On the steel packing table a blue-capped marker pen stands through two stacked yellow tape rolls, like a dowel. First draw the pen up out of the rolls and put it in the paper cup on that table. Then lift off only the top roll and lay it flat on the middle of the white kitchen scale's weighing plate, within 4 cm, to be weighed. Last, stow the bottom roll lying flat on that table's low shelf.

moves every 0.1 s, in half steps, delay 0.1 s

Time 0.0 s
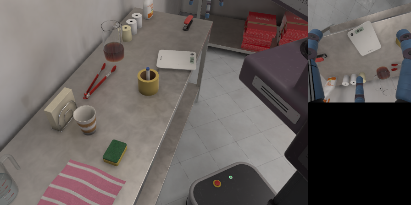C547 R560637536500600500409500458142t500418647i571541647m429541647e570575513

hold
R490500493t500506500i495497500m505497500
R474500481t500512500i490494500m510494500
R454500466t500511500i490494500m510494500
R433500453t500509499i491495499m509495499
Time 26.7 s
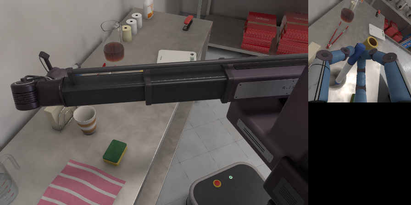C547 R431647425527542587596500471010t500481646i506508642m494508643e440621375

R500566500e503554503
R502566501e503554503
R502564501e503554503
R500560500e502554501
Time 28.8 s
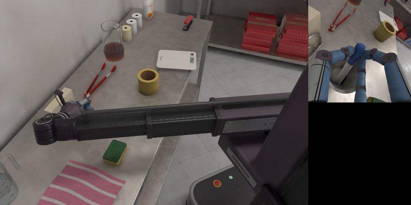C547 R431686425526542587596500471010t500481646i506508642m494508643e440660375

Rt500507497i501497499m499497499
Rt500499500i510502503m490502503
Rt500497500i513504504m487504504
Rt500497500i514504504m486504504
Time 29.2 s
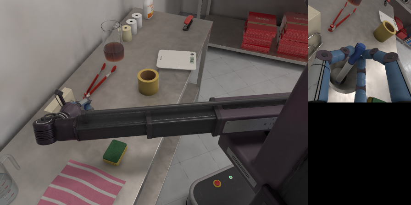C547 R431686425526542587596500471016t500479646i510509644m490509644e440660375

Ri509502502m491502502
Ri503500501m497500501
hold
Ri499500500m501500500
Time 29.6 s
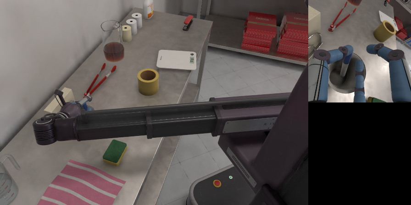C547 R431686425526542587596500471031t500477646i521512647m479512647e440660375

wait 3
R500492500e500492500
R500482500e500482500
R500466500e500466500
R500454500e500456500
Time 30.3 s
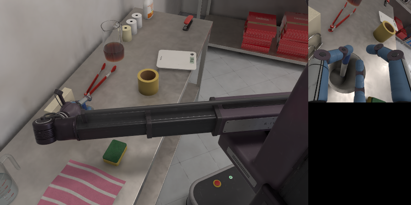C547 R431685425526542587596500471030t500477646i520512647m480512647e440659375

R500440500e501448498
R500434500e499446497
R500434500e501446498
R500436500e501446498
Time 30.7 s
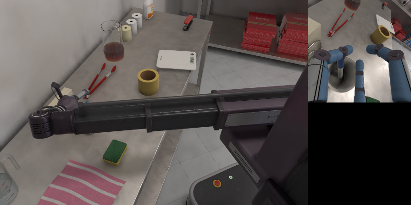C547 R431675425527541587596500471030t500477646i520512647m480512647e440650374

R502440501e500446500
R502442501e502446501
R500440500e500446500
R499440502e500446500
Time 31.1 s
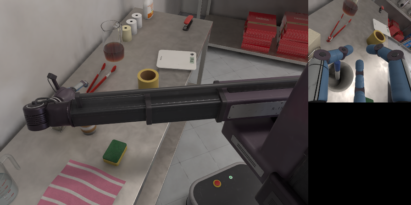C547 R431665425527541587596500471030t500477646i520512647m480512647e440640374

R499440502e500446500
R500440500e500446500
R500442500e500446500
R500442500e500446500
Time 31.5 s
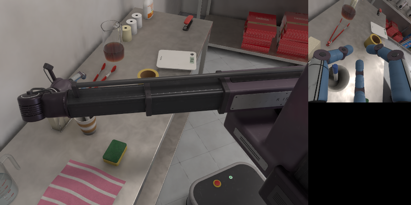C547 R431655425527541587596500471030t500477646i520512647m480512647e440630374

R500446500e502446501
R500452500e501446503
R500464500e501458503
hold
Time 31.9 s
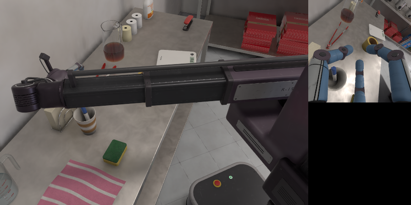C547 R431646425526542587596500471030t500477646i520512647m480512647e440620375

hold
R500500500
hold
hold
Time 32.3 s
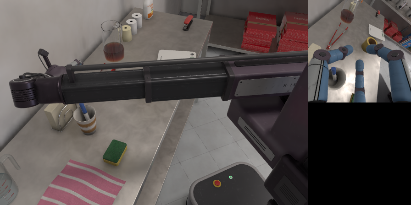C547 R431643425526542587596500471030t500477646i520512647m480512647e440617375

R508506509496506501500t500495500i504502500m496502500
R517516518491512503500t500490500i509505500m491505500
R528526532486518506500t500485500i513508500m487508500
R535534541483524507500t500483500i515509500m485509500
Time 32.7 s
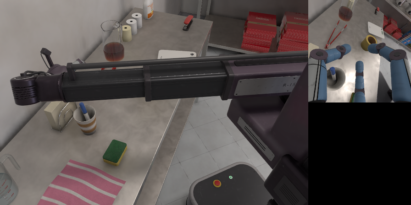C547 R433645427530545584594500467042t500470646i525515647m475514647e440617377

R542540547478530510500t500482500i516509500m484509500
R545544550477532512500t500482500i516509500m484509500
R548544553477532514500t500482500i516509500m483509500
R549544556476532515500t500482500i516510499m483510499
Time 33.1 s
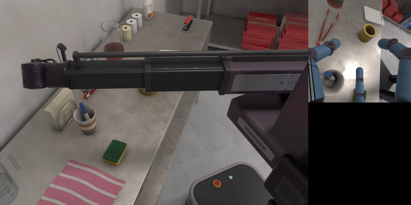C547 R441653435540557571587500450086t500448647i544525647m456525647e441617390

R550542554478534516500t500486500i513508499m487508499
R548540553477534518500
R548538553480536517500
R548536553479534519500i502501500
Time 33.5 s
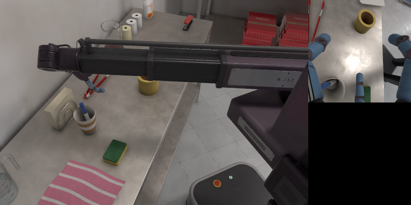C547 R449660443547569556576501435118t500432647i558534646m442534647e445617407

R548536553481534519500
R550534554483534520500m499500500
R551532552485534520500
R550530554484534522500
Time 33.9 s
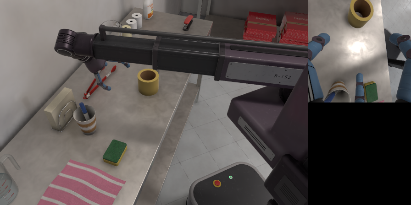C547 R459667453547581534558500419121t500431647i560535646m441534646e453617426

R551528552486534523500
R552524554488534524500
R553524552490534524500
R551522552490534526500
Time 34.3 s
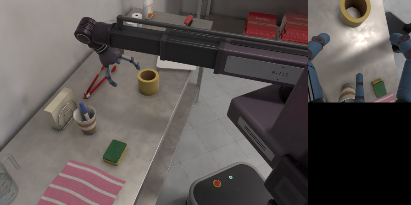C547 R468673462541590518539500408122t500431647i560535646m440534647e465617442

R553518552491534527500
R553516552494534525500
R553516552496532526500
R551514552496532526500
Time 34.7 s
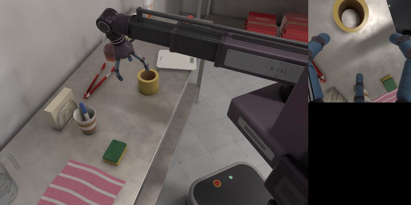C547 R477676471528596505519500402122t500431647i560535646m440534647e480617456

R551512552498534527500
R551508550498534527500
R550506547500532525500
R547504544501528523500
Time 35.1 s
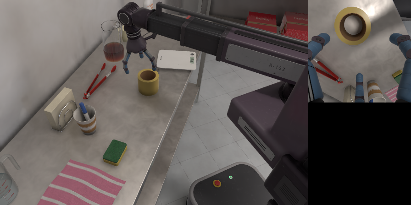C547 R485678479514599500500500400122t500431647i560535646m440534647e498617467

R538502537503524518500
R529502528504518514500
R516500516503512509500
hold
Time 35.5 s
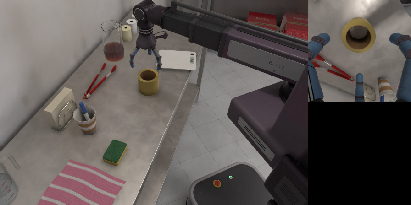C547 R492679487501600500484500401122t500431647i560535646m440534647e511617472

hold
hold
R500502500
R500508500e497510501
R500522500e497524501
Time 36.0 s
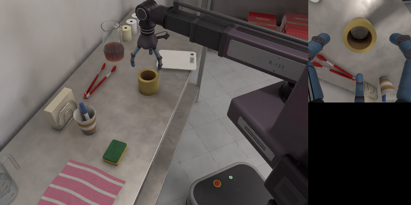C547 R492679487499600500482500402122t500431647i560535646m440534647e513617473

R500540500e497538501
R500558500e499550502
R500566500e499554502
R500568500e499554502
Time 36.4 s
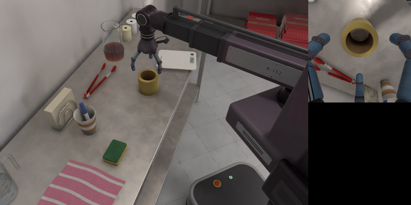C547 R492686487500600500482500402122t500431647i560535646m440534647e513623473

R500566500e499554502
R500564500e499554502
R500566500e499554502
R502560501e499554502
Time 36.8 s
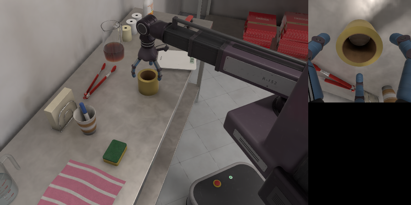C547 R492696487500600500482500402122t500431647i560535646m440534647e513633473

R502548501e499548502
hold
R500510500
hold
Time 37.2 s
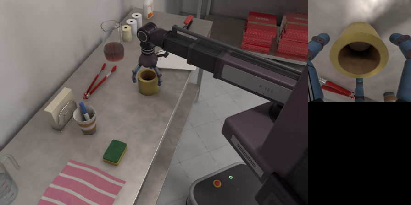C547 R493703487500600500482500402122t500431647i560535646m440534647e513642473

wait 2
Rt500503500i497498500m503499500
Rt500505500i495497500m505498500
Rt500505500m505497500
Ri495497500m505497500
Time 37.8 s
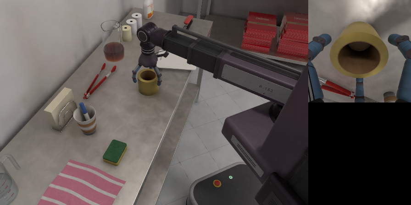C547 R493703487500600500482500402114t500435647i557533646m443533646e513642473

Ri495497500m505497500
Rt500502500i495497500m505497500
Rt500503500i495497500m505497500
Rt500504500i495497500m501499500
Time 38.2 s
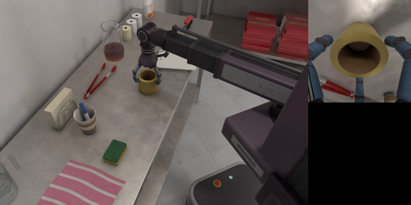C547 R493703487500600500482500402104t500437647i551530646m448530646e513642473

Rt500504500i495497500
Rt500504500i499500500
Rt500499500i498499500m502499500
Rt500508500i488492500m514493500
Rt500518499i476485497m525486497
Rt500525498i469482494m532482495
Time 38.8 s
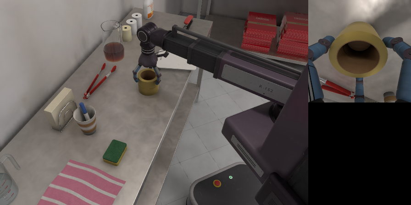C547 R493703487500600500482500402096t500441647i547527646m451528646e513642473

hold
Rm530483495
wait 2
R500496500
R500486500e497486501
R500472500e497472501
R500468500e497468501
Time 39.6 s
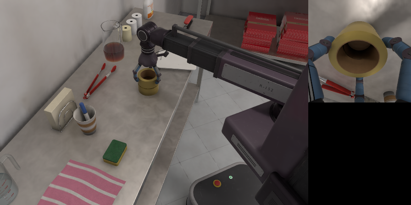C547 R492702487500600500482500402095t500442647i547527646m452527647e513641473

R500476500e497478501
hold
hold
hold
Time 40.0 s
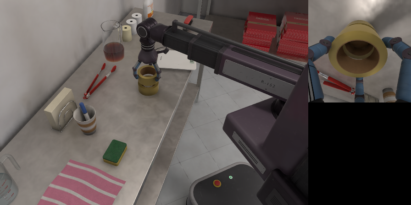C547 R492698487500600500482500402095t500442647i547527646m452527647e513637473

R511500518
R523500539m529482495
R540500565
R551500583
R561500599
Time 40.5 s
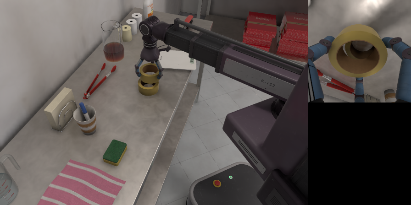C547 R496698493499600500482500402095t500441647i546527646m452527647e516637478

R565500607
R567500612
R569500612
R569500614501500498500
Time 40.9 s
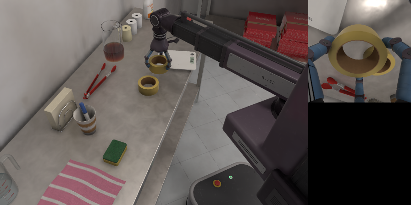C547 R507698512499600500482500402095t500441647i546527646m452527647e525637494

R567500612i471482494
R565500607
R559500597
R550500581
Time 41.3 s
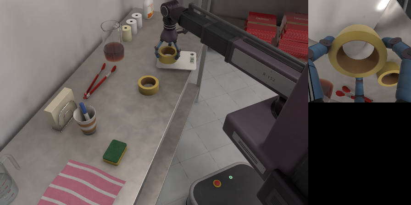C547 R519698532500600500482500402095t500441647i546527647m452527647e534637512

R537500562
R522500536
hold
R503500503
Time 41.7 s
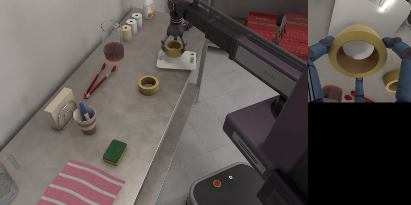C547 R527698544500600500482500402095t500441647i546526647m452527647e540637523

hold
hold
R500504500
R500518500e500520500
R500536500i472481493m529483494e500536500
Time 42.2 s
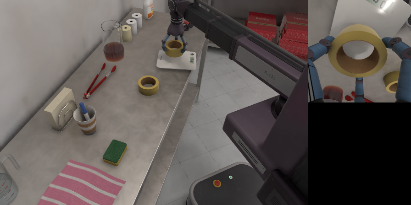C547 R527699544500600500482500402095t500441647i546526647m452527647e541637523

R500550500e500548500
R500552500e500552500
R500542500e500542500
R500524500e500524500
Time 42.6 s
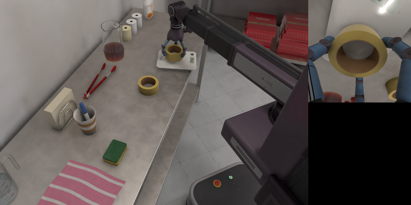C547 R527706544500600500482500402095t500441647i547526646m452527647e541644523

hold
hold
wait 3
R500504500
R500506500
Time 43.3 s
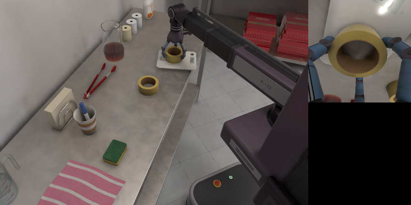C547 R527709544500600500482500402095t500441647i547526646m452527647e541647523

R500508500
R500508500
R500510500
R500498500e500500500
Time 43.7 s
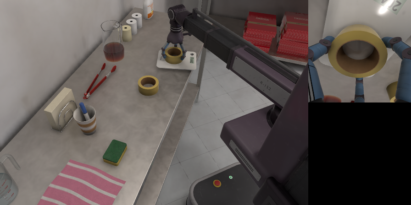C547 R527710544500600500482500402095t500441647i547526646m452527646e541649523

Ri470484494m530484495
hold
hold
hold
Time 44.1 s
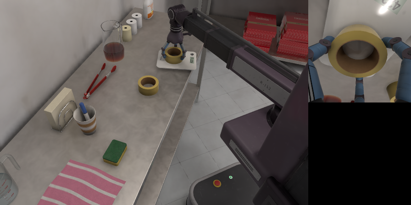C547 R527710544500600500482500402095t500441647i546526646m452527646e541648523

Rt500519499i476486496m524486497
R500500500t500507500i491494500m510495500
Rt500499500i501500500m499500500
Rt500499500i501500500m499501500
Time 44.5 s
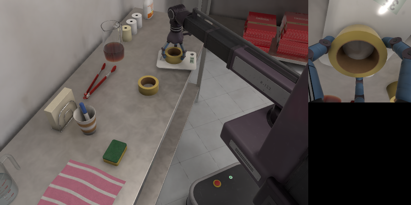C547 R527710544500600500482500402097t500441646i547527647m451527647e541648523

Rt500498500i501501500m499501500
Rt500498500i501501500m499501500
Rt500496500i505503500m496502500
Rt500494500i509505500m493504500
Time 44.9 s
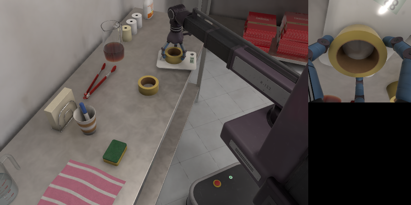C547 R527710544500600500482500402101t500438646i549528647m449529647e541648523

Rt500497500i507505500
Ri504503500
Rm499501500
hold
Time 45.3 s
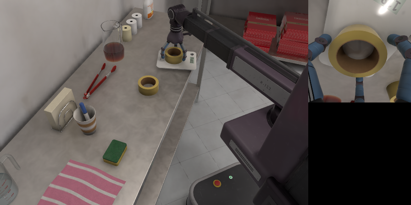C547 R527710544500600500482500402115t500434647i557533647m443532647e540648523

hold
hold
hold
R500492500e500492500
R500476500e500476500
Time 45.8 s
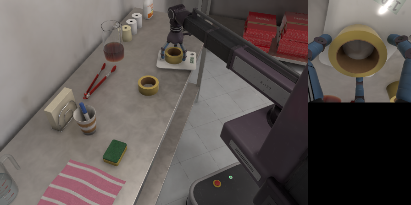C547 R527710544500600500482500402115t500434647i557533647m443533647e540648523

R500458500e500460500
R500450500e500450500
R500454500e500454500
R500470500e500470500
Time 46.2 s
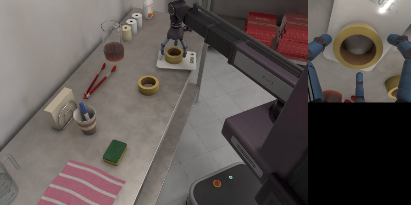C547 R527704544500600500482500402115t500434647i557533647m443533647e540642523

hold
hold
hold
R489502482t500497500i503502500m497502500
R476500463
